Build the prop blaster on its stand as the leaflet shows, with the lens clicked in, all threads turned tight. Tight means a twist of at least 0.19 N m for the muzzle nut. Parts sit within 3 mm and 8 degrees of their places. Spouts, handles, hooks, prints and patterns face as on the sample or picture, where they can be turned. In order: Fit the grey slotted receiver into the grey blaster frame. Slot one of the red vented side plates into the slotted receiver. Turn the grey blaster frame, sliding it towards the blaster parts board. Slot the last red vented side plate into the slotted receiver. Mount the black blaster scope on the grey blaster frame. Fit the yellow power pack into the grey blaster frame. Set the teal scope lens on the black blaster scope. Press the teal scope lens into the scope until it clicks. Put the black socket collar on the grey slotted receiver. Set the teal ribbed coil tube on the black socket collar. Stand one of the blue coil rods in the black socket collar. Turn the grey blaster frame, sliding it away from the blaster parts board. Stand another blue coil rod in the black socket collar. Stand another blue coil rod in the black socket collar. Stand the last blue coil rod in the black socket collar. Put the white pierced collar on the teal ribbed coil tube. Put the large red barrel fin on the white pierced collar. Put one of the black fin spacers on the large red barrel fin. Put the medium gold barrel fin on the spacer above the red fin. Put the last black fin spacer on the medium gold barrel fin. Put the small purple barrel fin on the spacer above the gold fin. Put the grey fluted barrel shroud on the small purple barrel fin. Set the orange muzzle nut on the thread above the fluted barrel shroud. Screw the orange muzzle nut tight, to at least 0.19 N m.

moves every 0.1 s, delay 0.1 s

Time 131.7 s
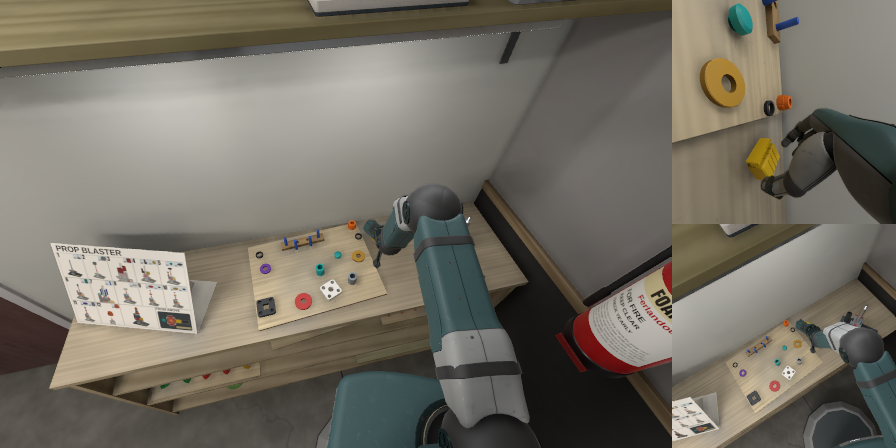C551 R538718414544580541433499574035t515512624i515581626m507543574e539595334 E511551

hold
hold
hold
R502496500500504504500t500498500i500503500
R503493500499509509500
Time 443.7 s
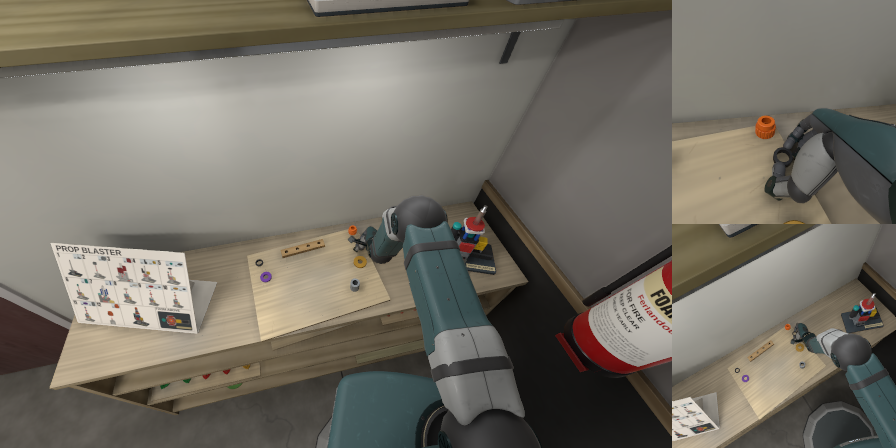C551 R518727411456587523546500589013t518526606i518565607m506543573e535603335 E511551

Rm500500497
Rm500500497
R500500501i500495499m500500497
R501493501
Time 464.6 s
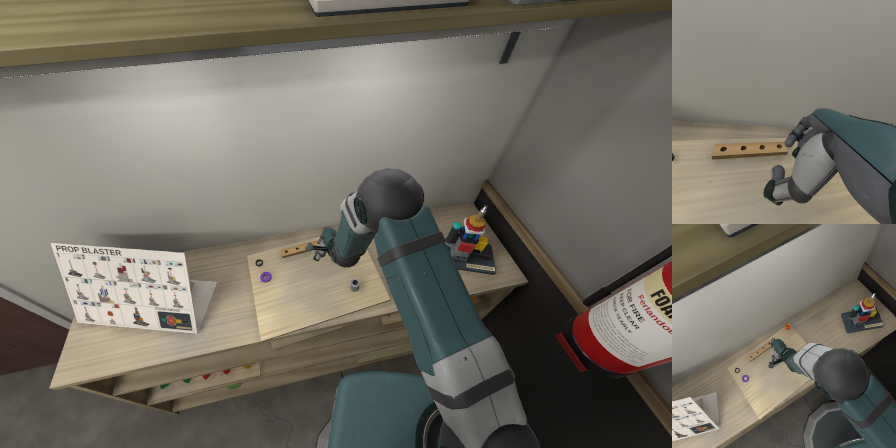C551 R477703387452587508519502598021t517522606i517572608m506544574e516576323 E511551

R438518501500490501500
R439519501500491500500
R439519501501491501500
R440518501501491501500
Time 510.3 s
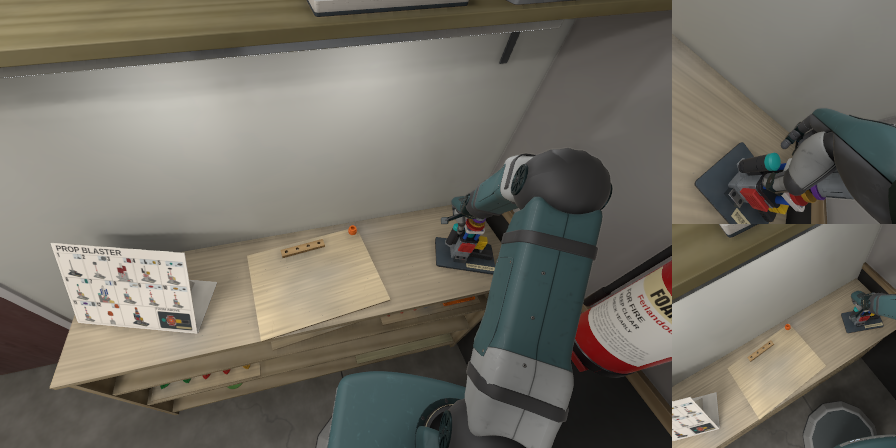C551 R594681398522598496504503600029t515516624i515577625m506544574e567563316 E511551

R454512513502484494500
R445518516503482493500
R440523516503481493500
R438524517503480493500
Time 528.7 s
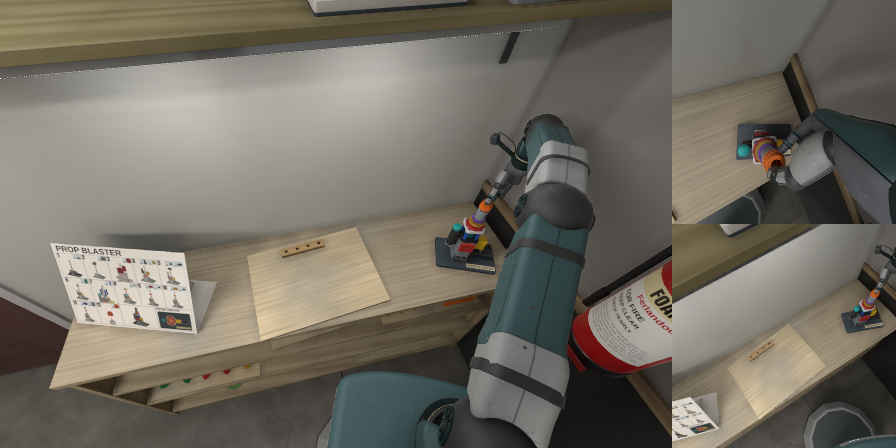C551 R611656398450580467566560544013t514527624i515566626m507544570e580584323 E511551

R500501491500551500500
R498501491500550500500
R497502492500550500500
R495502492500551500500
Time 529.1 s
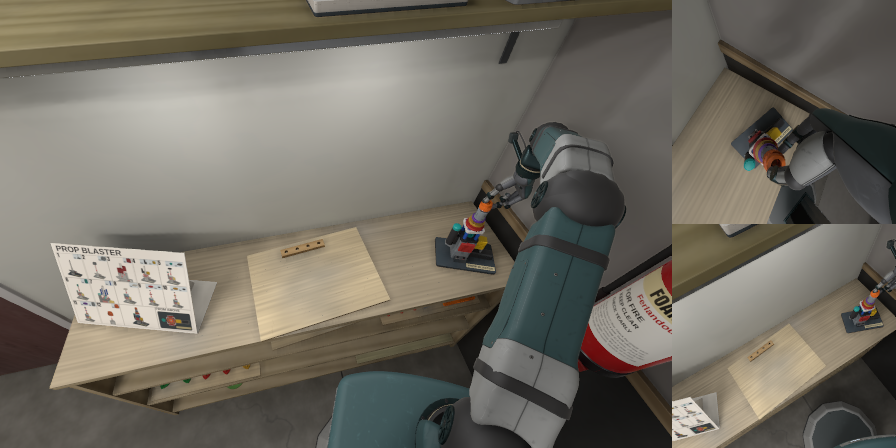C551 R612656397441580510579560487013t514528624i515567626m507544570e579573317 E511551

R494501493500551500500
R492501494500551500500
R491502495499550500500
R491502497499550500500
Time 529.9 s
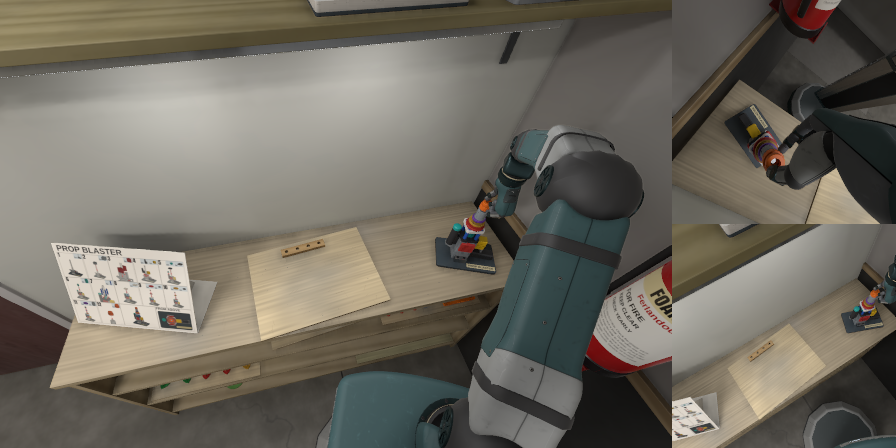C551 R609656395500580560500560420013t516528624i515567626m507544570e572561313 E511551

R496501501499516500500
R498502502500508500500
hold
hold
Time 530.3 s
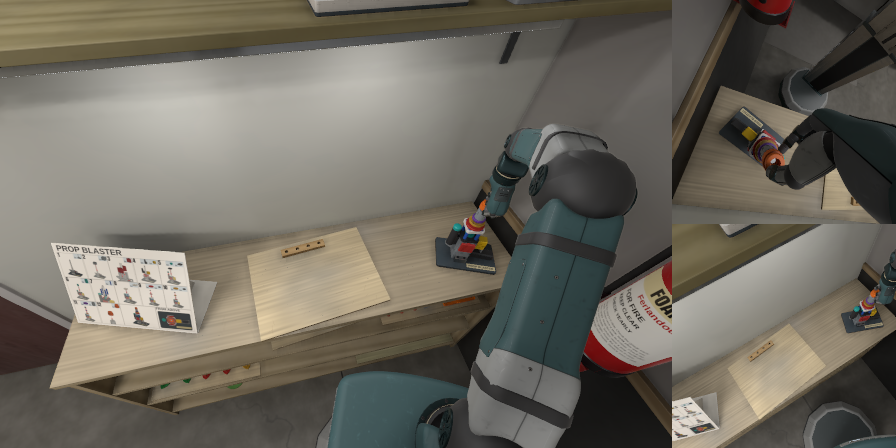C551 R609656395513580559482560422013t516528624i515566626m507544570e571561313 E511551

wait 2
Rt501503499i500496499
Rt500499500i500500501
Rt500498500i500502500
Rt500496500i500504500
Rt500492500i500508499m500500501
Rt500491500i500509499m500500502
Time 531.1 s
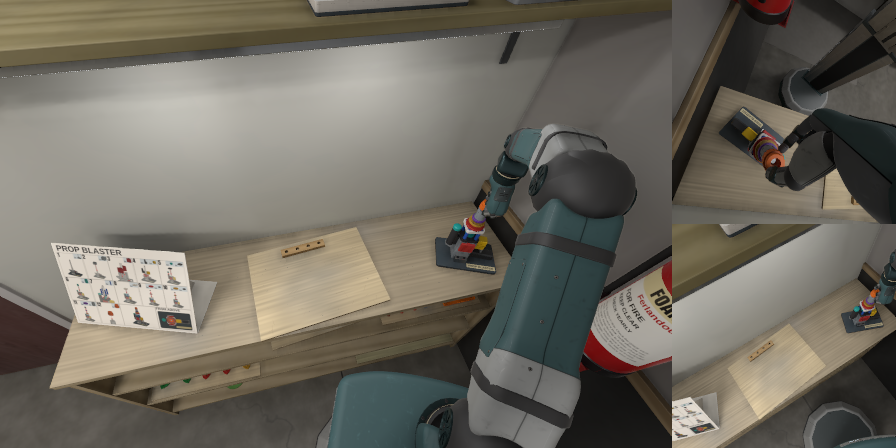C551 R609656395513580559482560422016t516525624i515568626m507544570e571561313 E511551

Rt500492500i500506500m500500504
Rt500498500i500501500
R500499499500496500500t500501500
R501499499500490500500i500498500
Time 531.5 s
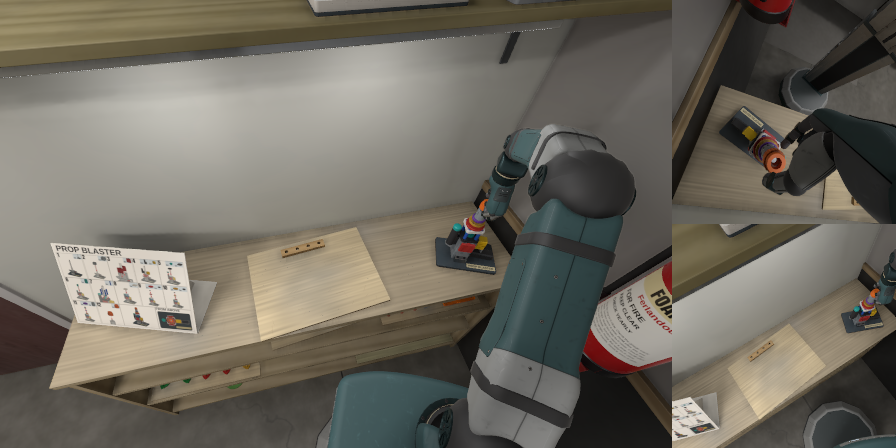C551 R609657395513580559483560422029t516517624i515577625m507544573e571561313 E511551

R503500499500482500500
R505500499500473500500
R507500500500463500500
R508500502500456500500m499500501
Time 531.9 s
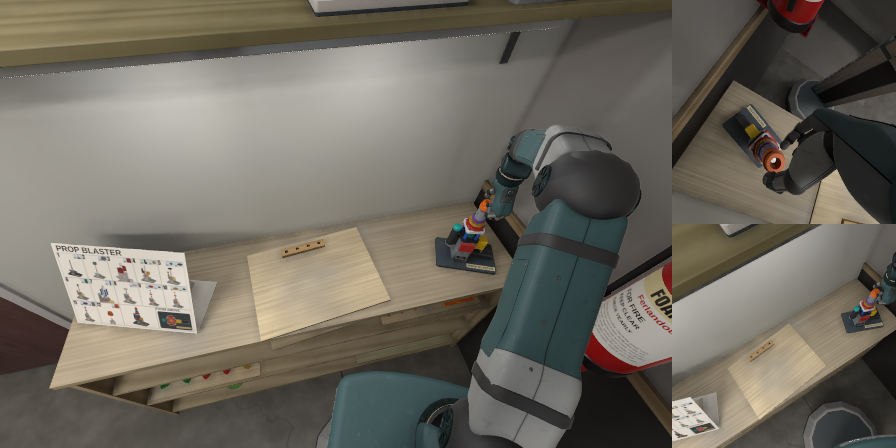C551 R609657395498580560503560420026t516518624i515575625m507544574e572561313 E511551

R507500503500452500500
R507499504500450500500
R506499505500450500500
R505499507500450500500
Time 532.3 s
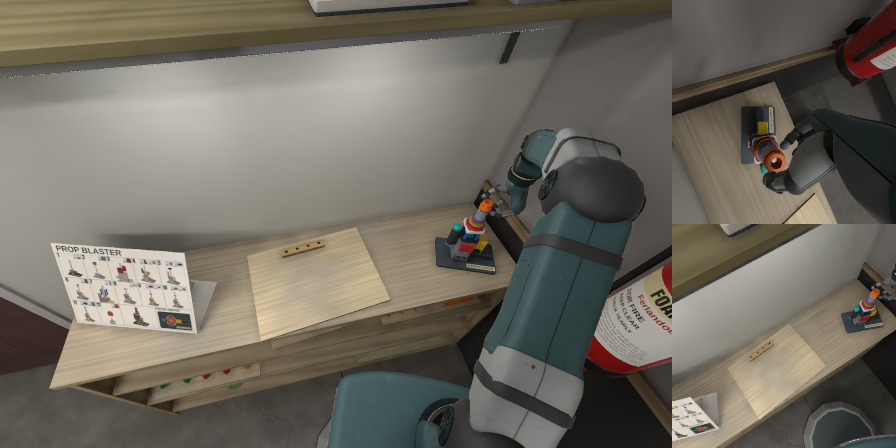C551 R611657395460580545553560440026t516518624i515575625m506544574e576564313 E511551

R503500508500449500500
R502500508501450500500
R501500508501450500500
R499500508500450500500
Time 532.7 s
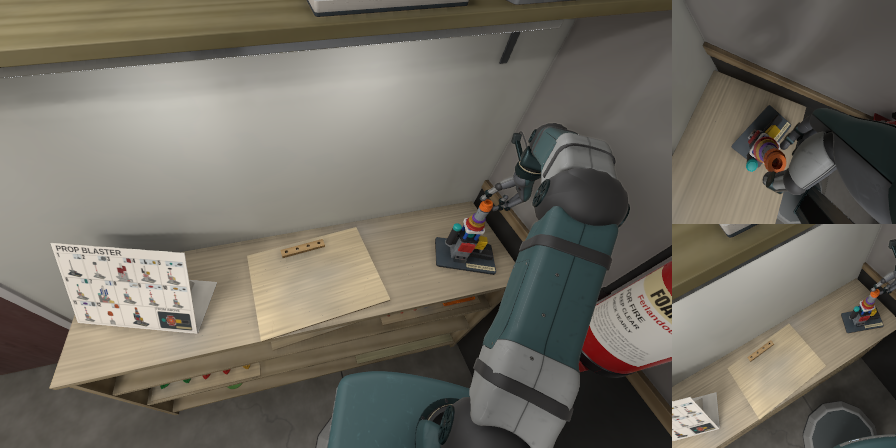C551 R612656397440580506579560491026t516518624i515575625m506544574e579572317 E511551

R498500508500450500500
R496500507500450500500
R494500506500449500500
R493500505500449500500
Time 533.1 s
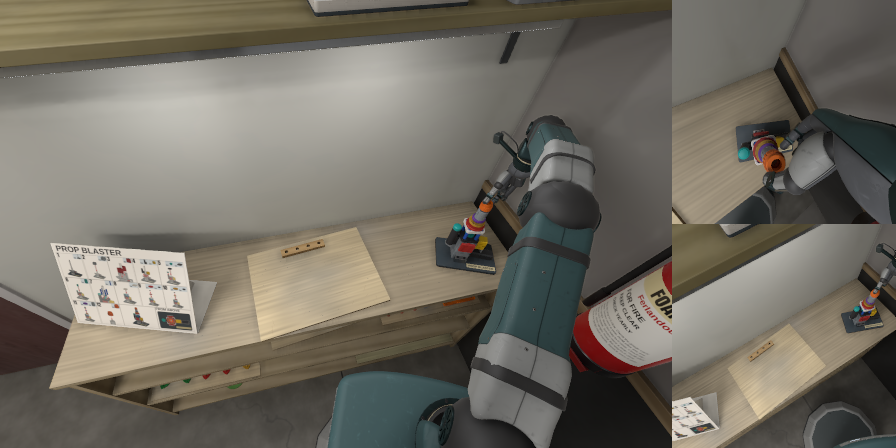C551 R611656398451580464564560547026t516518624i515575625m506544574e580583322 E511551

R493500504500450500500
R493500503500450500500
R492500501500450500500
R492500499500450500500
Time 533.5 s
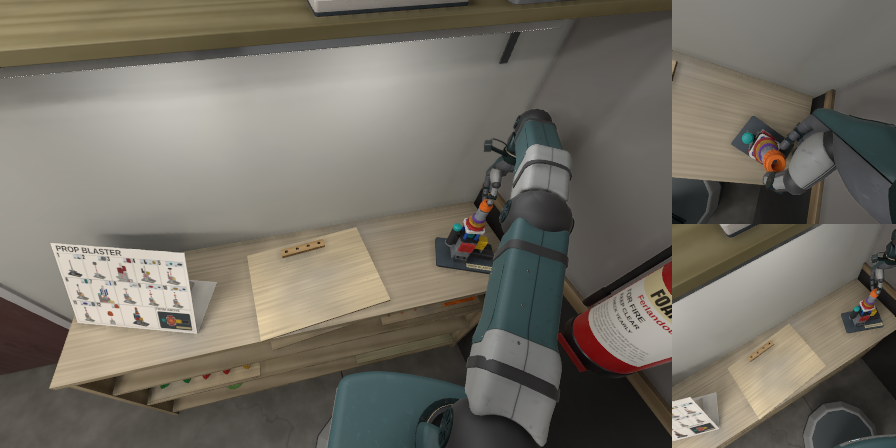C551 R610656399488580441515560578026t516518624i515575625m506544574e578591326 E511551

R492500498500450500500
R493500497500450500500
R493500495500449500500
R494500494500449500500
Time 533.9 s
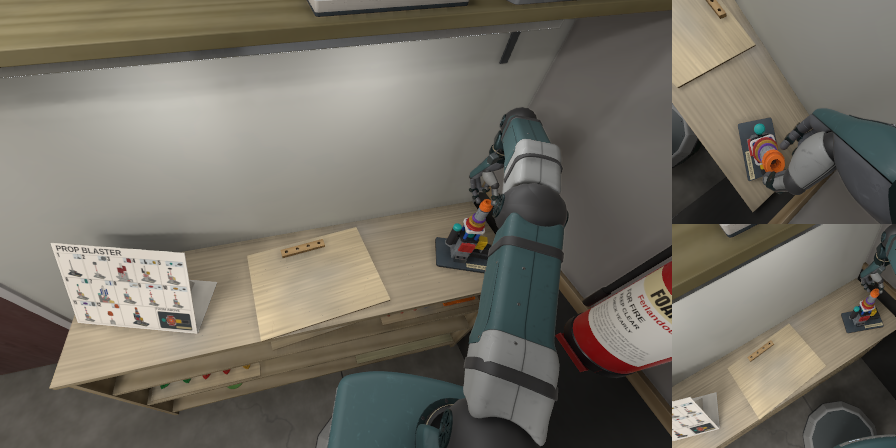C551 R608656399531580449458560568026t516518624i515575625m506544574e574586326 E511551

R495500493500450500500
R497500492500450500500
R498500492500450500500
R500500492500450500500
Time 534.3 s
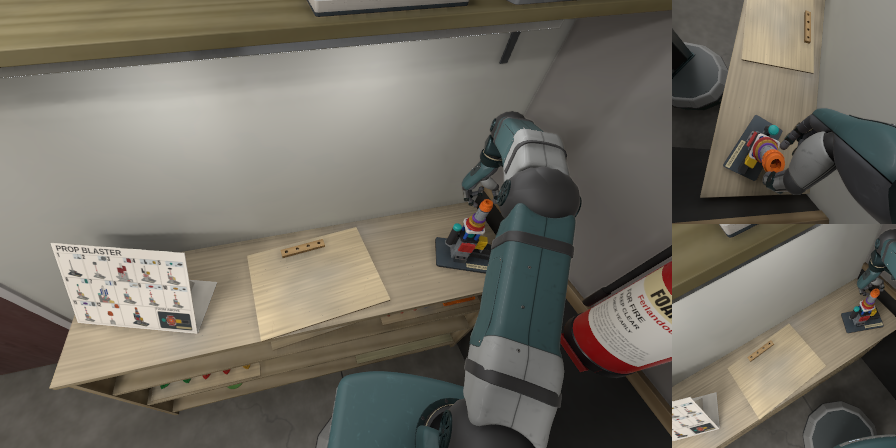C551 R607657398558580484423560522026t516518624i515575625m506544574e570575323 E511551

R501500492499450500500
R503500492499450500500
R504500493500454500500
R504500495500460500500
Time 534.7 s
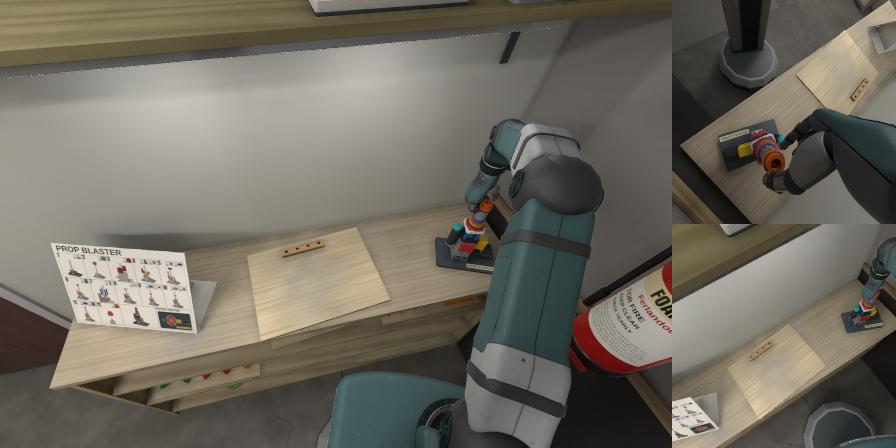C551 R607657396554580527428560464026t516518624i515575625m506544574e569566318 E511551

R503500497500469500500
R503500498500478500500
R502500499500486500500
hold
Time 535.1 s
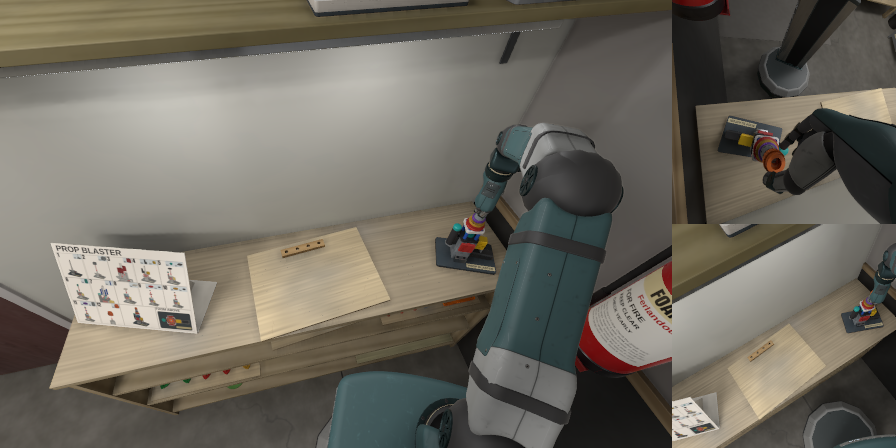C551 R608657395536580549453560436026t516518624i515575625m506544574e569562315 E511551

hold
hold
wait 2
R499501500t500505500i500495500
hold
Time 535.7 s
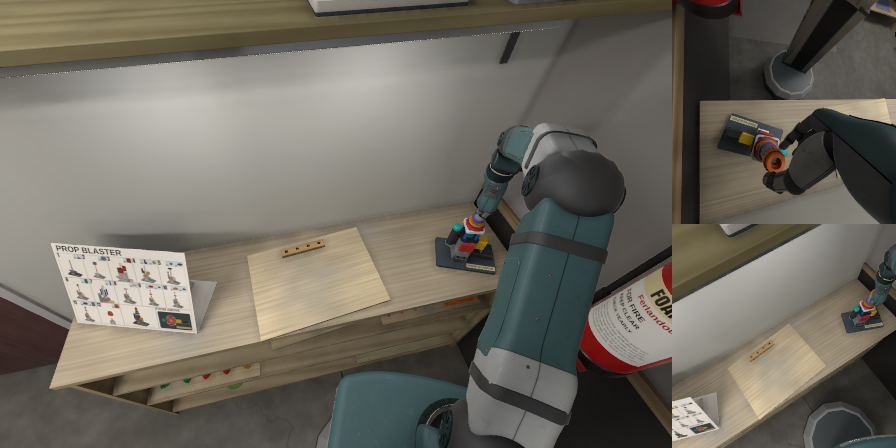C551 R608657395533580551456560433026t516518624i515575625m506544574e570562315 E511551

Ri500495500
Rt499504500i499495500
R500500499t499499500i499495500
Ri500497500
Rt500507499i501494499m500500499
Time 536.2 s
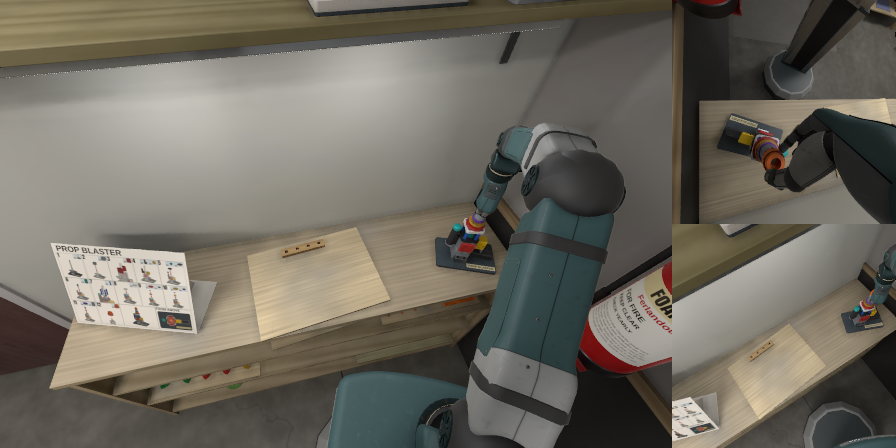C551 R608657395533580551456560433019t515522625i515569626m506544574e569562315 E511551

Ri501494498m500500497
Rt501508499i501493498
R499500501500506500500m500500497
R498500502500513500500t500507499
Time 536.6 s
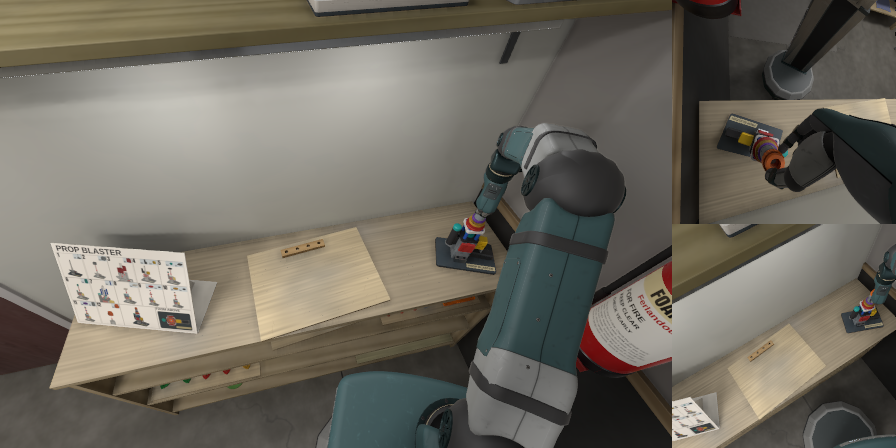C551 R608657395534580550456561434016t515524624i515567625m506544572e569562315 E511551

R497500503500523500500
R497500504500532500500i500493499m500500499
R496501506499541500500
R496501507499547500500
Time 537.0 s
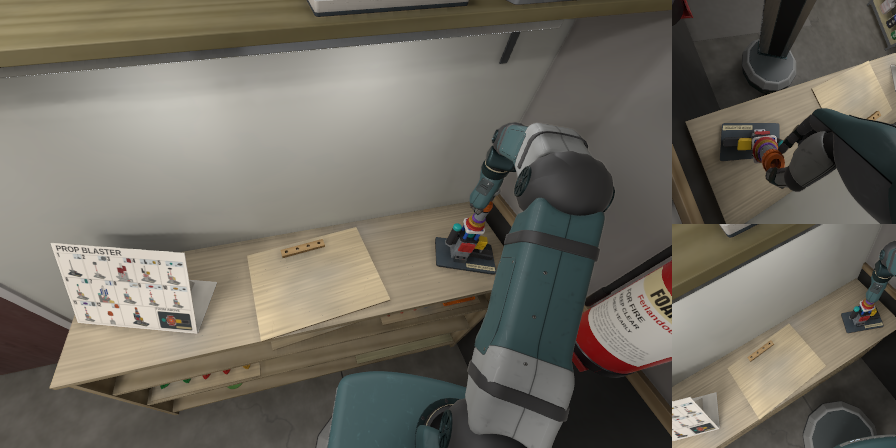C551 R607657396550580534434560455016t515525624i515567625m506544570e569564316 E511551

R498501508500550500500t502507499i501492498
R499501508500550500500
R501501508500550500500
R502501508500551500500
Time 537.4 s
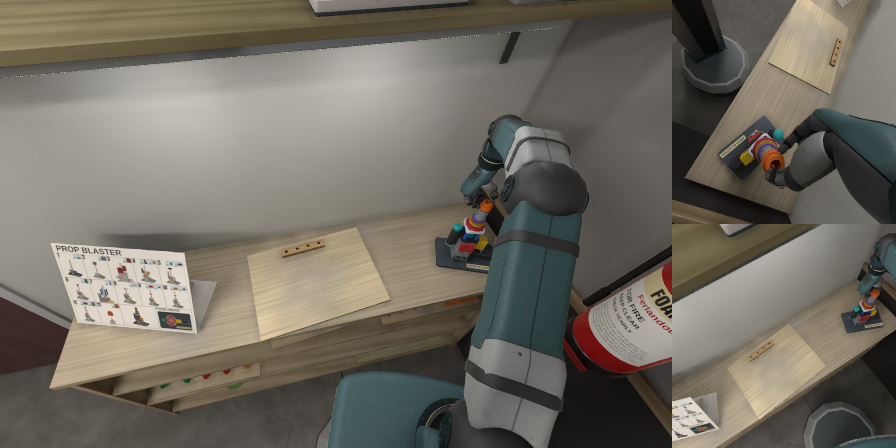C551 R607657397560580492421560510015t514524625i515565625m506544569e569572322 E511551

R504500507500551500500t502508498
R505500506500551500500
R506501505500550500500i500494499
R507501504501550500500t503508499
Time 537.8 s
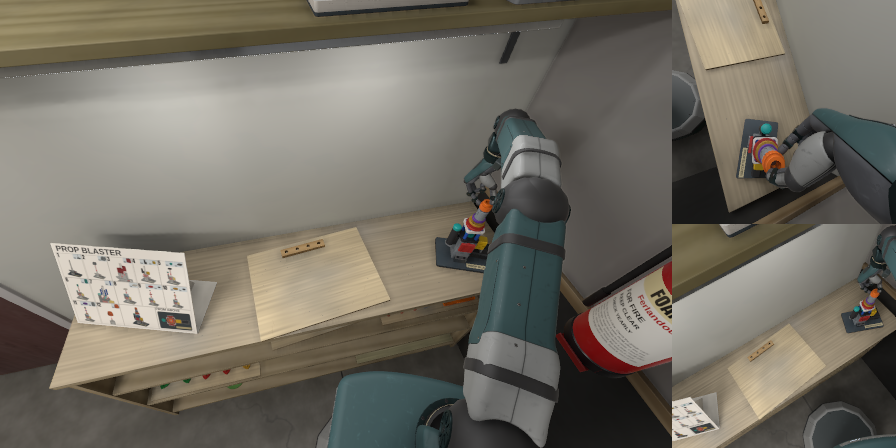C551 R607657399538580453449560561015t514524624i515565625m506544569e572583326 E511551

R508500502501551499500
R508500501500551500500
R508501499500551500500
R508501498500551500500
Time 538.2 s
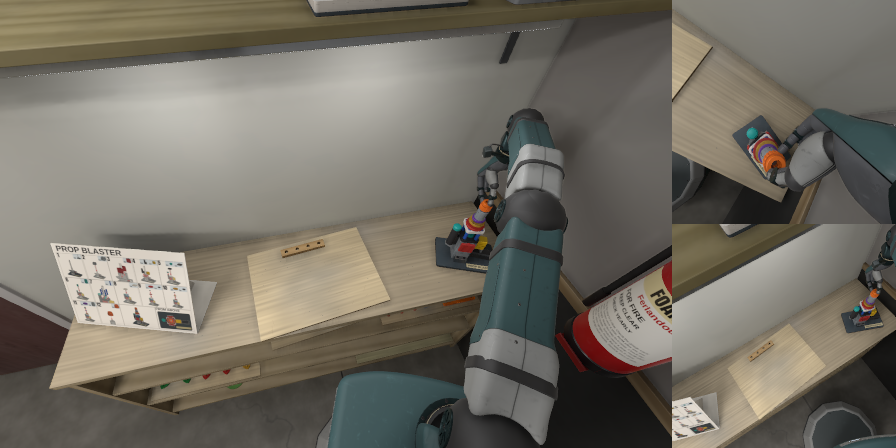C551 R609657399497580440504560580015t513525624i515566626m506544569e577591327 E511551

R507501496500551500500
R506501494500551500500
R505501493500551500500
R504501492500551500500
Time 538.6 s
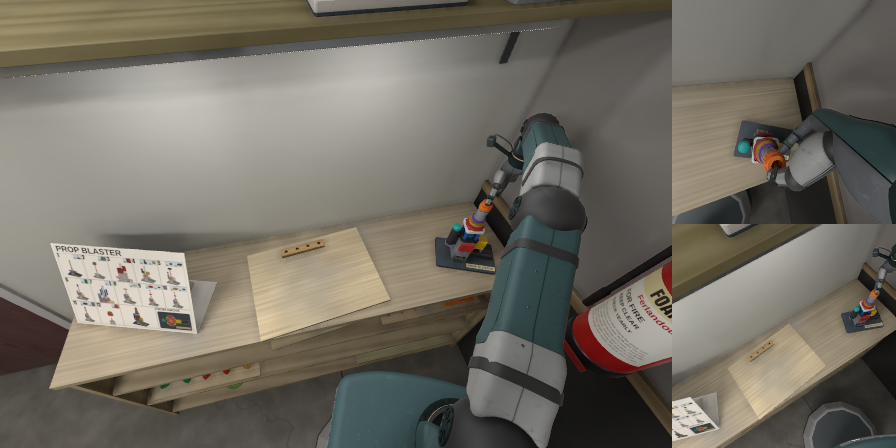C551 R611657399457580458557560555014t514526624i515566626m506544569e580586324 E511551

R502501492500550500500
R500501491500550500500
R498501491500551500500
R497501491500551500500
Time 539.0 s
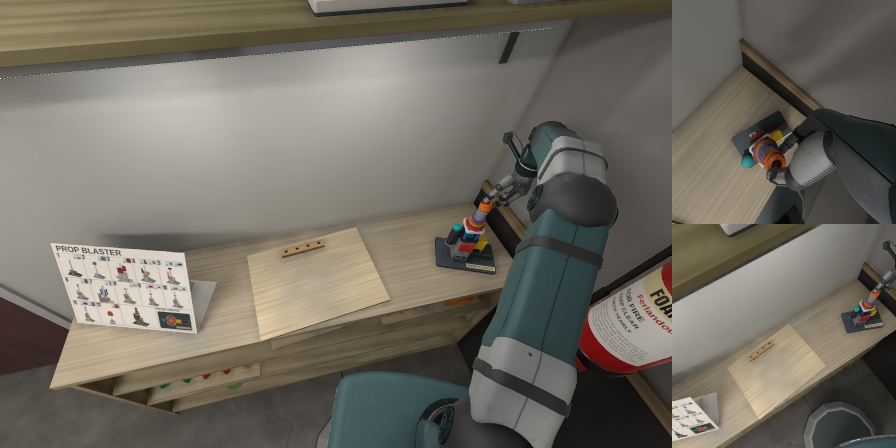C551 R612657397440580499580560502014t514526624i515566626m506544569e580575319 E511551

R495502492500550500500
R494502493500550500500
R493501494499551500500
R491501495499551500500
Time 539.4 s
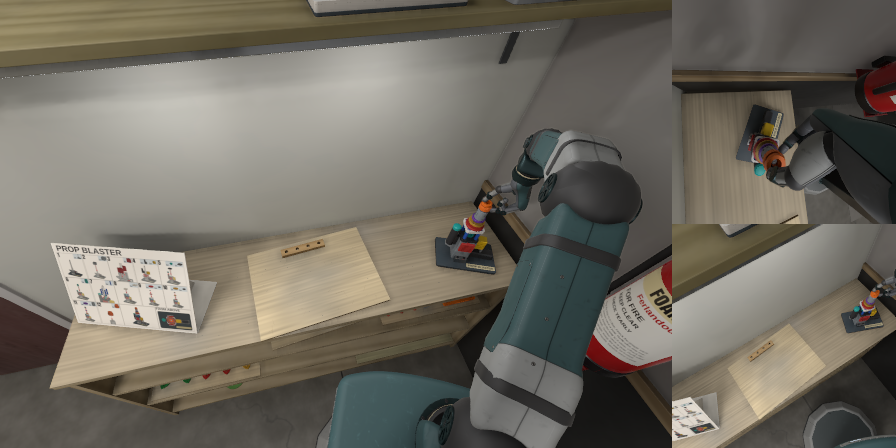C551 R611657396455580540560560448014t515526624i515567626m506544569e577566314 E511551

R491502497500550500500
R491502498500548500500
R491501500500543500500
R493501501499536500500
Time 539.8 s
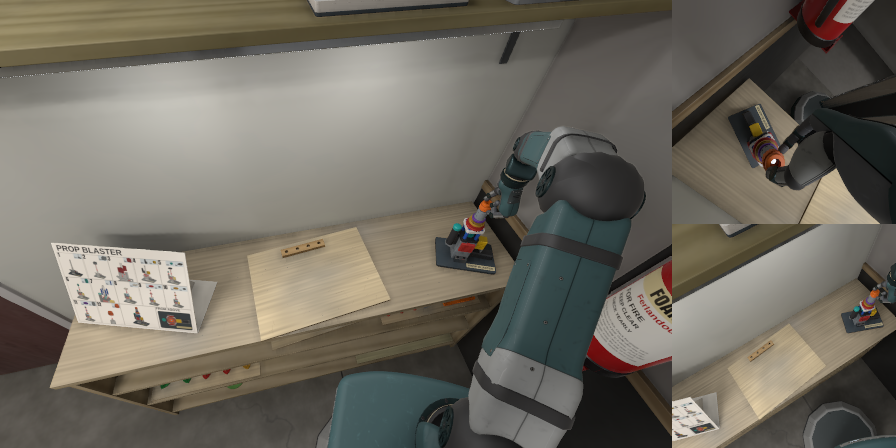C551 R610657395492580560511561421014t516526625i515566626m506544569e573561313 E511551

R495501501499526500500
R497502501500516500500
R498502501500508500500
hold
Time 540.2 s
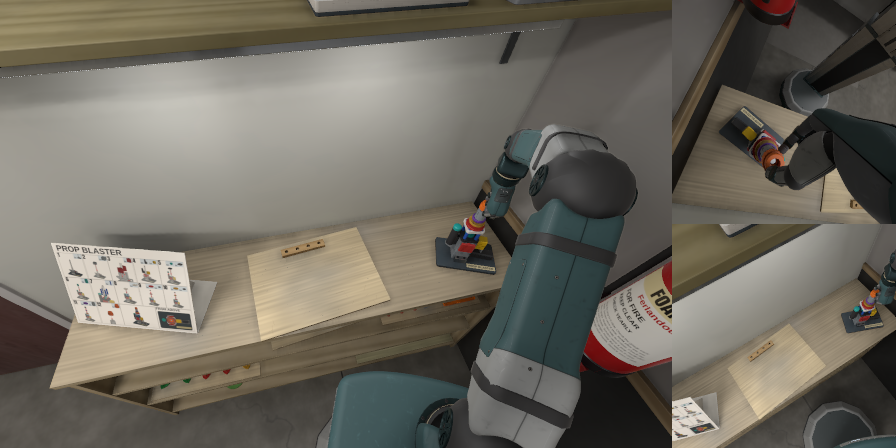C551 R609657395513580559483560422014t516526625i515566626m506544569e571561313 E511551

hold
R500501501
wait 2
Rt500503499i501496499
Rt500501500i500499500
Rt500498500i500502500
Rt500496500i500504500
Rt500492500i500509500m500500501
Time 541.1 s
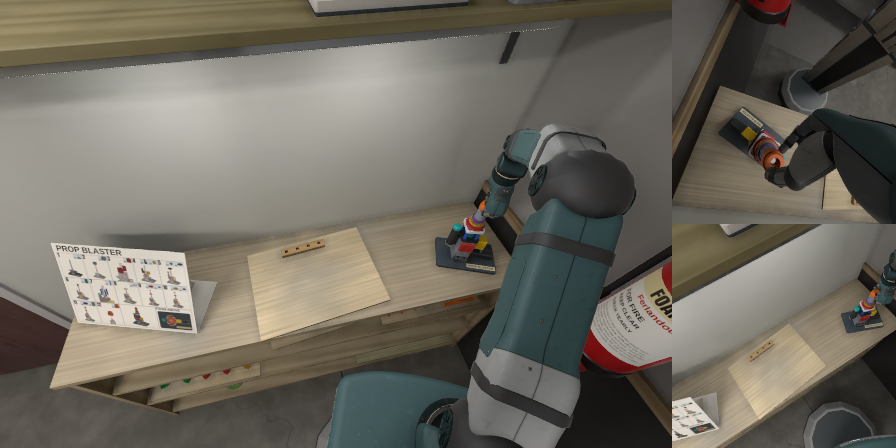C551 R609657395513580559482560422017t516524625i515568626m506544569e571561313 E511551

Rt499492500i500509500m500500502
Ri500505500m500499503
Rt499500500i500500499m500500503
R501500499500496500500
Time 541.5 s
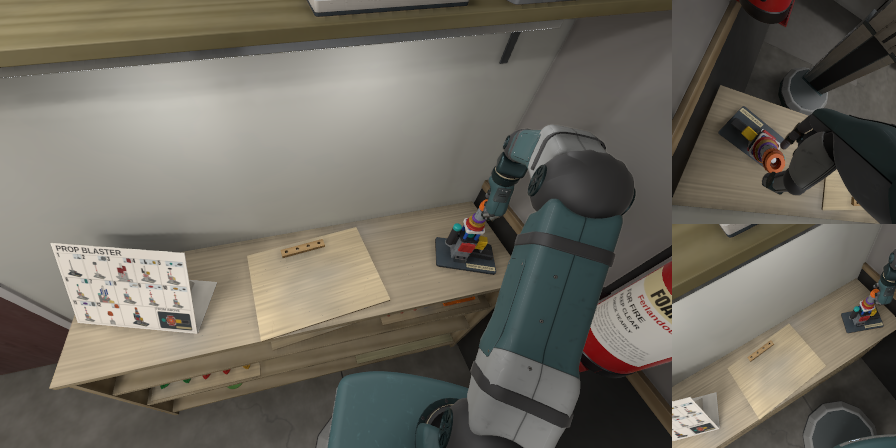C551 R609657395513580559483560422028t516516625i515576626m506543572e571561313 E511551

R502500499500490500500i500499500m500500502
R503500500500482500500m500500501
R504499500500473500500
R506499500500464500500
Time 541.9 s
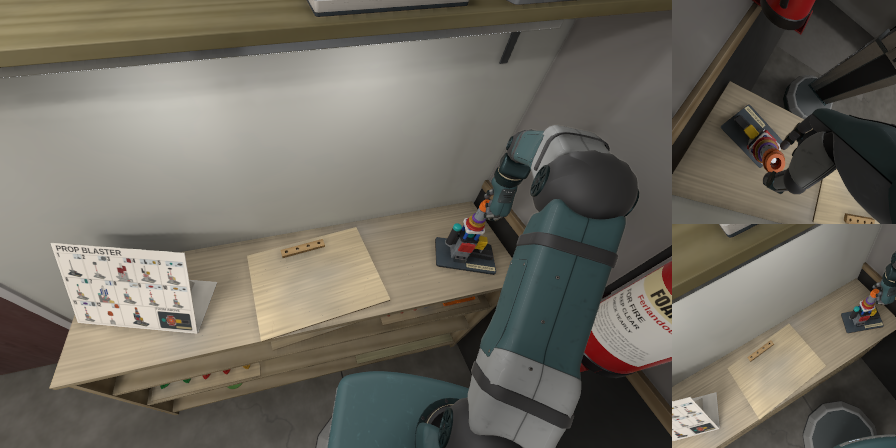C551 R609657395501580560498560420026t515518625i515575626m506543574e572561313 E511551

R508500501500456500500
R508500503500451500500
R507500505500450500500
R506500505500450500500
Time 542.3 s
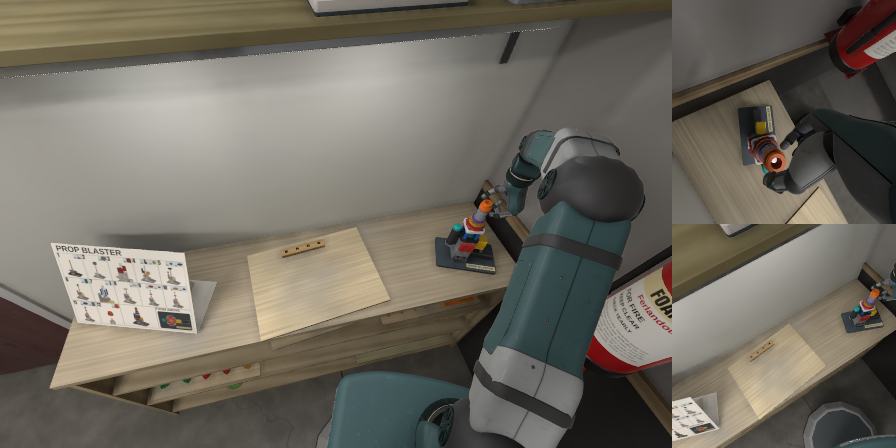C551 R611657395464580548547560435026t515518625i515575626m506543574e575563313 E511551

R505499506501450500500
R504499507501450500500
R502500508500450500500
R500500509500450500500
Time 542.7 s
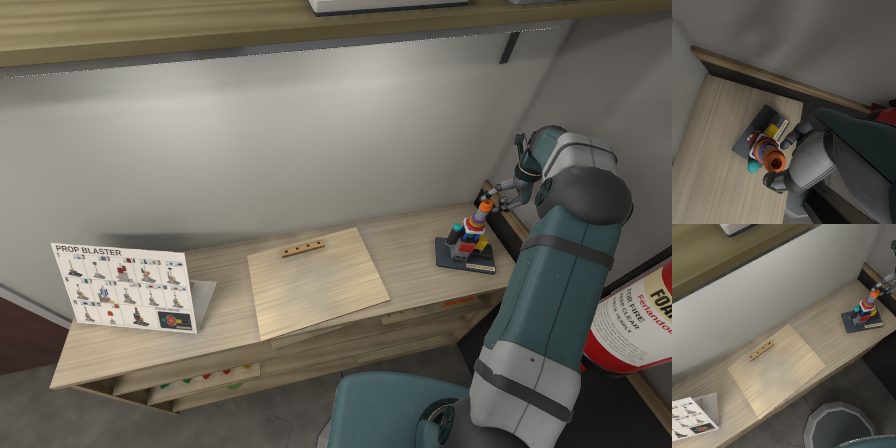C551 R612657396441580512578560484026t515518625i515575626m506543574e579570316 E511551

R499500509500450500500
R498500508501449500500
R496500507501449500500
R494500506500450500500
